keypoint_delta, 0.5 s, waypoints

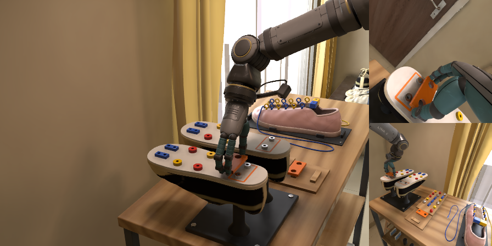R 75 431 744, 0 100 0, -53 0 -85, 60, tips 13 4 104, 17 76 105, 3 77 105. Base. Camera 612, -2 42 91, 100 6 0

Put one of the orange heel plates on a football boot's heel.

R518504490493499488510499512t501533494i500478499m500487499 B500500500
